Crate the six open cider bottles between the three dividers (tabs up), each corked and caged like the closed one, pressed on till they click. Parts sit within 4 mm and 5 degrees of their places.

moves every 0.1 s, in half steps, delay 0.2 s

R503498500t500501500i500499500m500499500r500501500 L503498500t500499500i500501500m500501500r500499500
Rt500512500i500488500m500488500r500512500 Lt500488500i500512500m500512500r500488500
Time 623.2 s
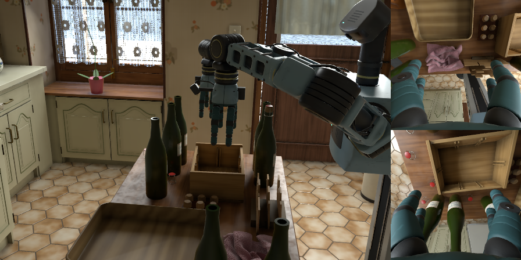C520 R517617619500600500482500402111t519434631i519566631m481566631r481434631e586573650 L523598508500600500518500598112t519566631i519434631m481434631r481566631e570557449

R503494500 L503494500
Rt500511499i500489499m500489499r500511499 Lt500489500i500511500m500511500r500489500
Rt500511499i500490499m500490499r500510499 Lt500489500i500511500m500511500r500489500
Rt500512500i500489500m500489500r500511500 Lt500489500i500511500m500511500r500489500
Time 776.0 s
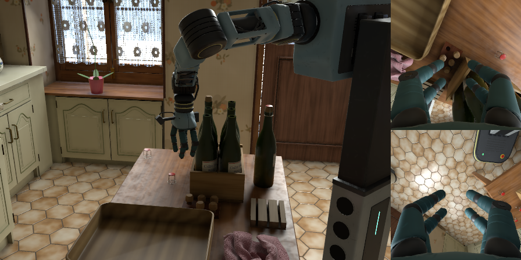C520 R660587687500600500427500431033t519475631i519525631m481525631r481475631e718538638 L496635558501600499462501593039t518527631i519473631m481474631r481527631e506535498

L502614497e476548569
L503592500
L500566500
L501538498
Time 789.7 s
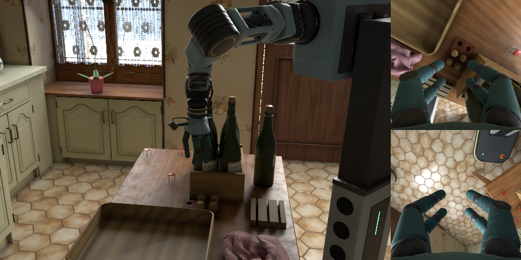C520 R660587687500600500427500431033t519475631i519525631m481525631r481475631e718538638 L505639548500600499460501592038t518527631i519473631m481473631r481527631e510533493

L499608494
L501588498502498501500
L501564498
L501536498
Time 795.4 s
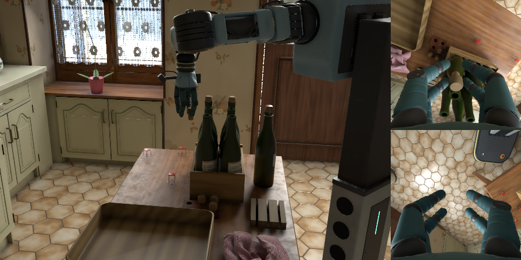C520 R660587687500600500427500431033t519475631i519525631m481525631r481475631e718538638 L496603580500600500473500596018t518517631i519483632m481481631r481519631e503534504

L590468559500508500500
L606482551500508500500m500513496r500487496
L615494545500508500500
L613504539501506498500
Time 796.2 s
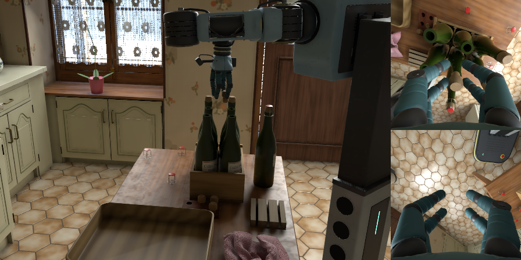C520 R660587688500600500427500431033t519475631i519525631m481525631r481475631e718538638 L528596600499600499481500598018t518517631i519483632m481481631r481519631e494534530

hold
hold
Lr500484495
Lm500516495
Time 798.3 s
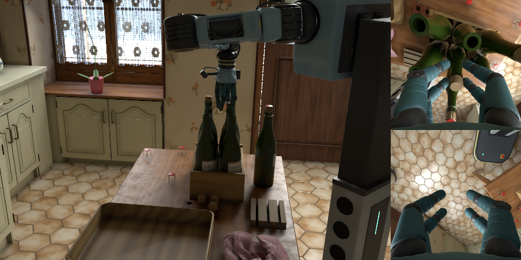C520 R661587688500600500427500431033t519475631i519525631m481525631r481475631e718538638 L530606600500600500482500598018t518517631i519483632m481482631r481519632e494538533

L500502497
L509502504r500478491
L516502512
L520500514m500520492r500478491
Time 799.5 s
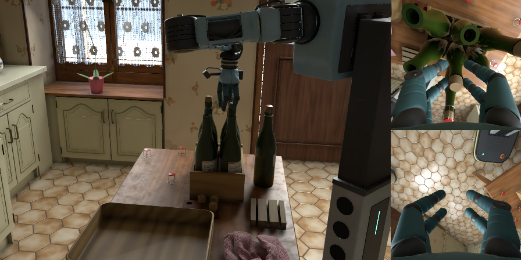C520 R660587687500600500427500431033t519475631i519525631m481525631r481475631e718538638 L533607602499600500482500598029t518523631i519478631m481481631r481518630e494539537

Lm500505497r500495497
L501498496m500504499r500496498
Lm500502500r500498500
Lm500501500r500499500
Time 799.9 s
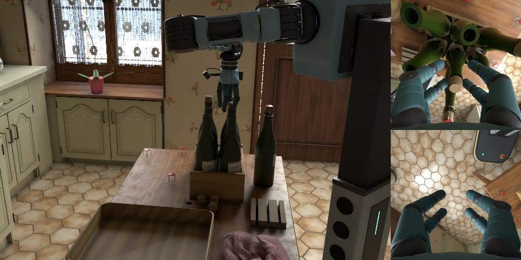C520 R660587688500600500427500431033t519475631i519525631m481525631r481475631e718538638 L533608602499600500482500598037t518527631i519473631m481480628r481519628e494539537

Lm500500501r500500501
Lm500499501r500501501
Lm500498501r500502501
Lm500496501r500503501
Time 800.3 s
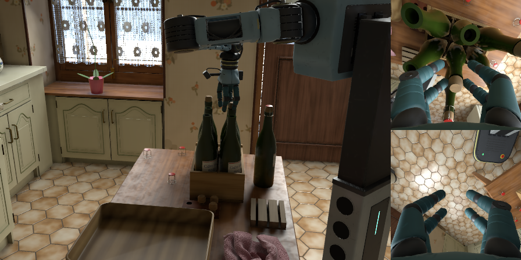C520 R660587688500600500427500431033t519475631i519525631m481525631r481475631e718538638 L533607602499600500482500598037t518527631i519473631m481479629r481520629e494539537

Lm500495501r500505501
Lm500495501r500505501
Lm500497501
hold
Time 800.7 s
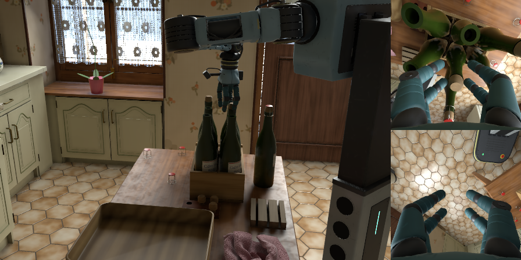C520 R660587687500600500427500431033t519475631i519525631m481525631r481475631e718538638 L533607602499600500482500598037t518527631i519473631m481476630r481523630e494539537

hold
L500478497
L497458498
L484454498t500493499i500511498m500511498r500490498
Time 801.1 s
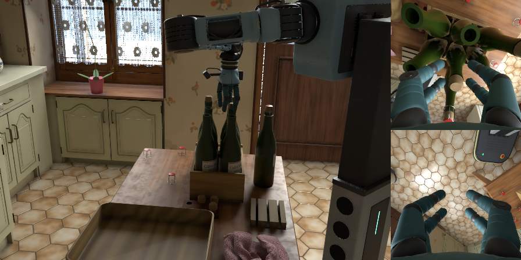C520 R660587688500600500427500431033t519475631i519525631m481525631r481475631e718538638 L533607602499600500482500598037t518527631i519473631m481473631r481526631e494539537

L464464502500502500500t500497500i500502500m500503500r500498500
L433482504t500490497i500515496m500515496r500485496
L407494507500502500500t500501501i500497501m500498501r500502501
L385506506500504500500i500496501m500496501
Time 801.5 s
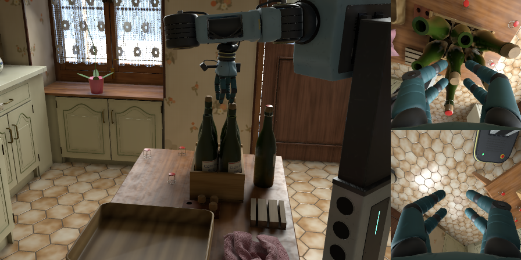C520 R661587687500600500427500431033t519475631i519525631m481525631r481475631e718538638 L527600602500600500483500599025t518521630i519480630m481480630r481520630e494536534

L378512506r500507502e502494477
L384528508502504501500t500502500e501498488
L397546507e500504500
L413574504502504501500
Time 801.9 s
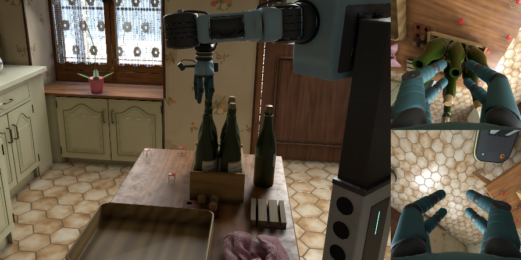C520 R660587687500600500427500431033t519475631i519525631m481525631r481475631e718538638 L509601604500600499485501599030t518524631i519477631m481477631r481523631e494536530

L429594503
L444612502500504503500
L460622501500504503500
L476628500
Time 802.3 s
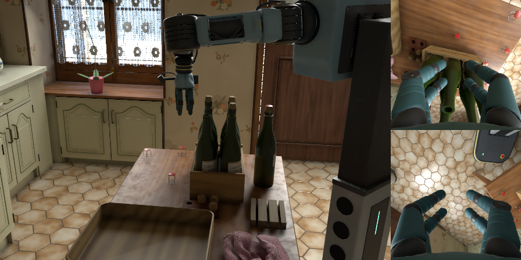C520 R660587687500600500427500431033t519475631i519525631m481525631r481475631e718538638 L493615605501600500487500599032t518524631i519476631m481476631r481524631e494538531

L486630500502504501500
L494632498502504501500
L500632497502504501500
L502628497
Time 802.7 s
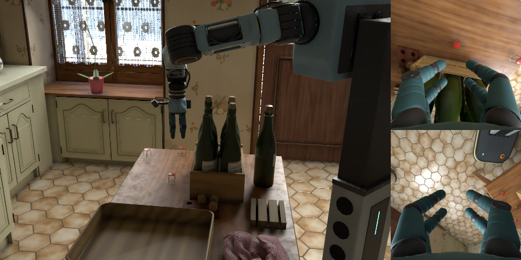C520 R660587687500600500427500431033t519475631i519525631m481525631r481475631e718538638 L488641606501600499489501599032t518524631i519476631m481476631r481524631e496549539

L502618497503504502500
L504596498
L504572498
L504542498
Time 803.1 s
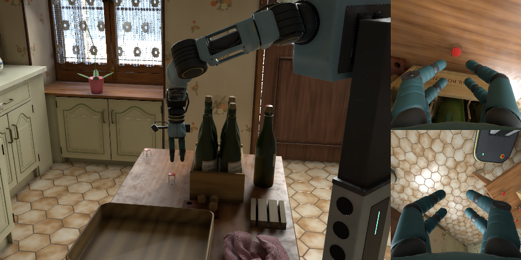C520 R660587687500600500427500431033t519475631i519525631m481525631r481475631e718538638 L488660605501600500491501600032t518524631i519476631m481476631r481524631e499557545

hold
hold
hold
L498516499
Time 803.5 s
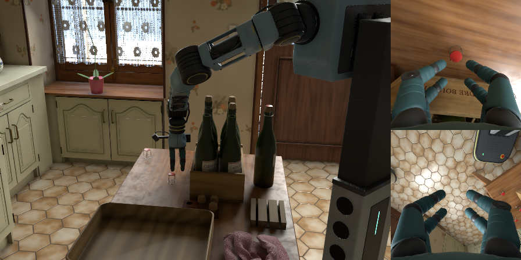C520 R660587687500600500427500431033t519475631i519525631m481525631r481475631e718538638 L488667606500600500492500600032t518524631i519476631m481476631r481524631e502562549

L498532499
L498538499
L501532498500502500500
L501524498
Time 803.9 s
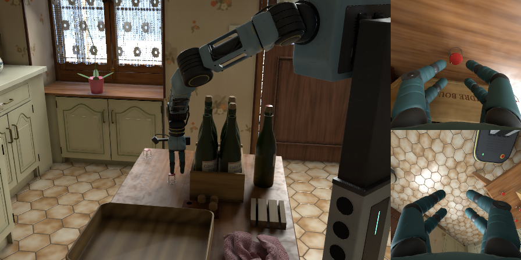C520 R660587687500600500427500431033t519475631i519525631m481525631r481475631e718538638 L488671606500600500492500600032t518524631i519476631m481476631r481524631e503564550

L501518498
L501510498
hold
hold
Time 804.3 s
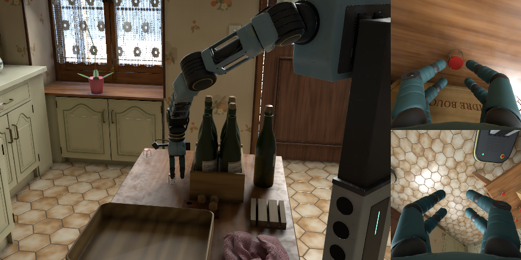C520 R660587687500600500427500431033t519475631i519525631m481525631r481475631e718538638 L488675606500600500492500600032t518524631i519476631m481476631r481524631e506568553

Lt500495500i500505500m500505500r500495500
hold
Lt500495500r500495500
Lt500501500i500499500m500505500r500495500
Lt500498499i500503499m500502499r500498499
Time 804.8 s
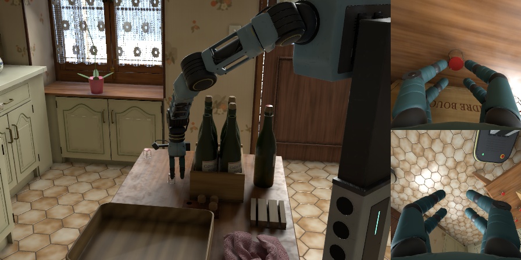C520 R660587687500600500427500431033t519475631i519525631m481525631r481475631e718538638 L488675606500600500492500600026t518521631i519478631m481480631r481520631e506568553

Lt500495498i500508497m500505498r500495498
Lt500495499i500508498
hold
hold
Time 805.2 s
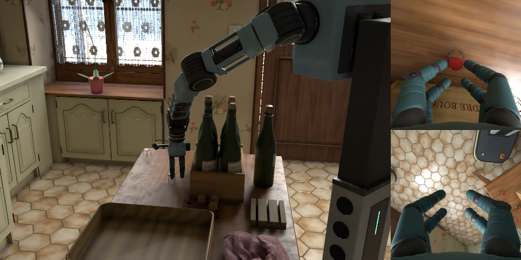C520 R660587687500600500427500431033t519475631i519525631m481525631r481475631e718538638 L488675606500600500492500600026t518520631i519479631m481483630r481516630e506568553

L501476498
L501448498e473462483
L500414497
L500392497
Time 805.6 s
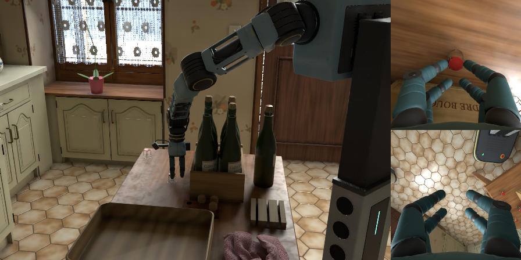C520 R660587688500600500427500431033t519475631i519525631m481525631r481475631e718538638 L488673606500600500492500600025t518520631i519479631m481486629r481514629e504565551

L500376497
L501370498
L504366498498502499500
L505366496
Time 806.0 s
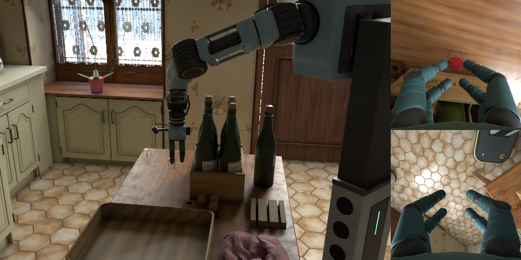C520 R660587687500600500427500431033t519475631i519525631m481525631r481475631e718538638 L488657606500600501492499600025t518520631i519479631m481486629r481514629e499556545

L508366499
L511366498
L520368497
L527370497498502499500
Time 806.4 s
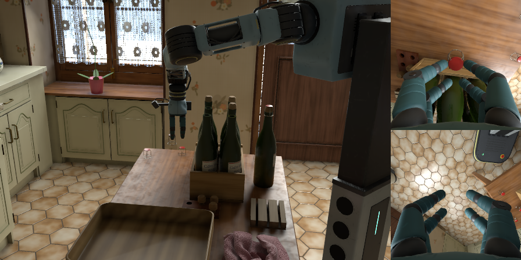C520 R660587687500600500427500431033t519475631i519525631m481525631r481475631e718538638 L489633606499600500493500600025t518520631i519479631m481486629r481513629e495545536

L540376496e497456480
L552384496
L571400494
L588416494
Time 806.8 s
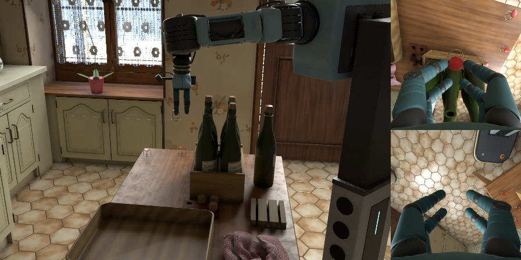C520 R660587687500600500427500431033t519475631i519525631m481525631r481475631e718538638 L493610605499600500494499600025t518520631i519479631m481486629r481513629e494537530

L605434491498502499500
L616446492
L626462492
L629476491
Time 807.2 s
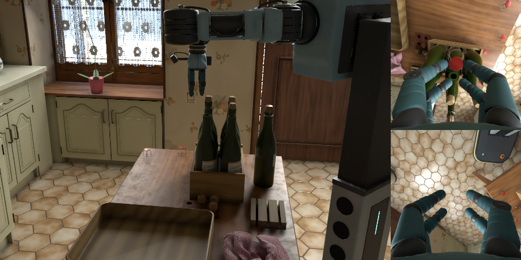C520 R660587687500600500427500431033t519475631i519525631m481525631r481475631e718538638 L508594605499600500494500600025t518520631i519479631m481486629r481513629e494533529

L625492491500502497500
L613506490
L586520493
L556530493
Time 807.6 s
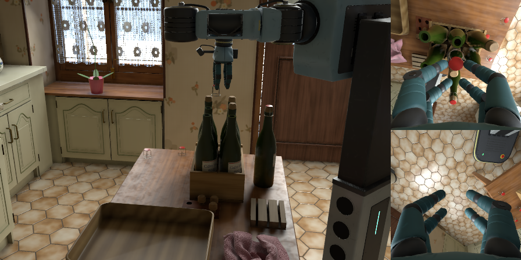C520 R660587687500600500427500431033t519475631i519525631m481525631r481475631e718538638 L530589604499600500495500600025t518520631i519479631m481486629r481513629e494532536

L528524495
hold
hold
hold
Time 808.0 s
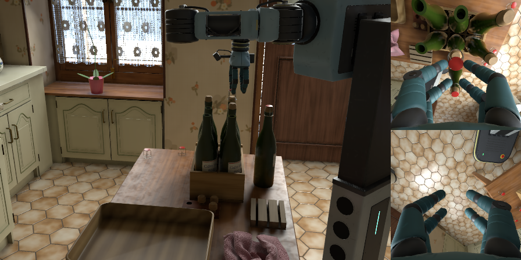C520 R661587688500600500427500431033t519475631i519525631m481525631r481475631e718538638 L542593603500600500495500600025t518520631i519479631m481486629r481513629e494534543

L501514498e500500503
L502530501e501508506
L502540501e501514506
L501540498e500514503
